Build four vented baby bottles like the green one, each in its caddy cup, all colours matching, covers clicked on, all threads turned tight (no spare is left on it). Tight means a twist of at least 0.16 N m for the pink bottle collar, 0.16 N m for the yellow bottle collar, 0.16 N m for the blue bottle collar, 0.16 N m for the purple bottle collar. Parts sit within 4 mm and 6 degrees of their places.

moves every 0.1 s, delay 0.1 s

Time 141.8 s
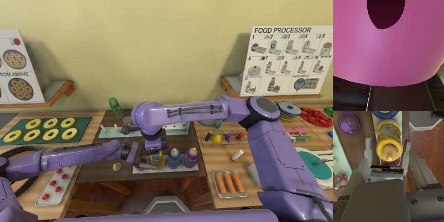C547 R489613299500600500515500401067e572566309 L492635299598514488512501599086e376585266

hold
hold
hold
hold
L501499500500500500495
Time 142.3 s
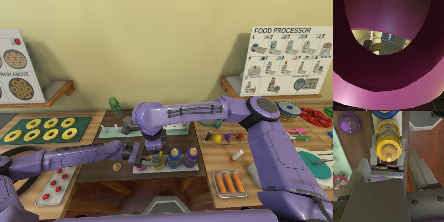C547 R489613299500600500515500401067e572566309 L493635298598514488512501599057e377585267

hold
hold
hold
R500503500501490500500
R501508500501480500500
R501518499500475500500
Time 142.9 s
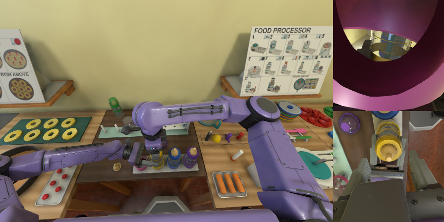C547 R489613299500600500517500401067e572566309 L493635299598514488512501599057e377585267

R501526499500478500500e499531501 Le500500500
R500530500500486500500e498532500
R500528500
R500518500
R500509499500500500480
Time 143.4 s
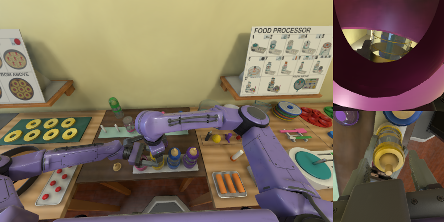C547 R489623299500600500543500410067e572578309 L493635298598514488512501599057e377585267

L500500499
hold
hold
R500500500500502500500
R501501500500514500500
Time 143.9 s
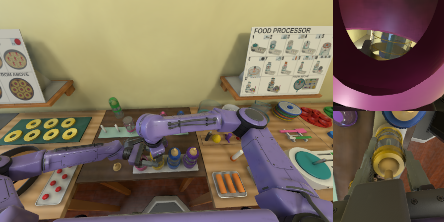C547 R489625299500600500543500410054e572579309 L493635298598514488512501599057e377585267

R500501500500529500490
R500502500500548500500e502480501
R500501500500560500500
R500501500500567500500e500474499
R500501500500570500500
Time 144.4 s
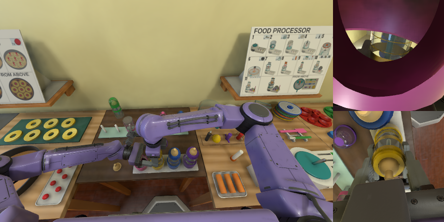C547 R489626299500600500487500401054e572573309 L493635298598514488512501599057e377585267

R500501500500570501500e500473497
R500501500500570501500e499474497
R500501500500570501500
R500502500500570500500e496471495
R500502500500570500500e496471494
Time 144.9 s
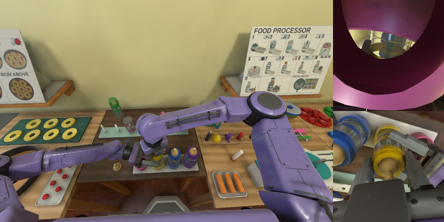C547 R489626299500600500408500462054e572561308 L493635298598514488512501599057e377585267

R500501500500570500500
R500501500501570501500e495471491
R500501500501570501500
R500502500501570501500e492472489
R500502500501570500500
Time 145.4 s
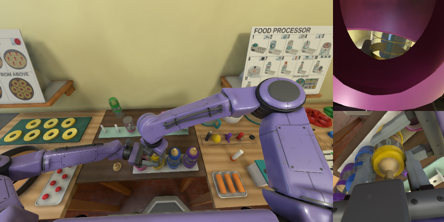C547 R489626299500600500421500561054e570547305 L493635298598514488512500599057e377585267

R500502500501570500500e488470486
R500502500501570500500
R500502500501571500500e485470482 L500499500500500500500
R500502500501570500500
R500502500501570500500e482471478
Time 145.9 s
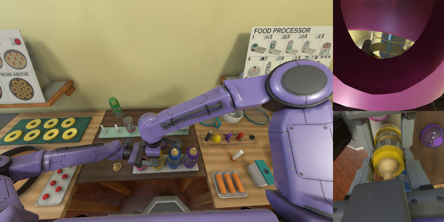C547 R489626299500600500515500599054e565534298 L493635298598514488512500599057e377585267

R500502501501570500500
R500502500501570500500e479473475
R500502500501568500500
R501502500500558500500
R501502500500545500500
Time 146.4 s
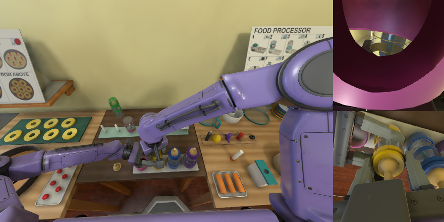C547 R489626299499600500593501537054e557522288 L493635298598514488512500599057e377585267

R501502500500527499500
hold
hold
hold
R501501500500499499512
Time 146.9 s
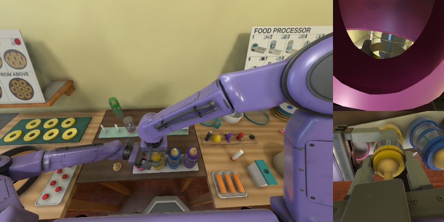C547 R489626299499600500600501506054e553518282 L493635298598514488512500599057e377585267

hold
L500500500
hold
R500500499500497500500
R500500499500487500500e506505507
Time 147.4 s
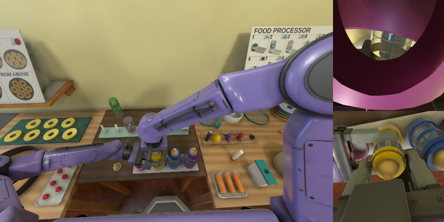C547 R490626299500600500600500506066e552518282 L493635298598514488512500599057e377585267

R500500499500473500500
R500500500500456500500
R500500500500444500500e520520524
R500500501500437500500
R500500500500435500500
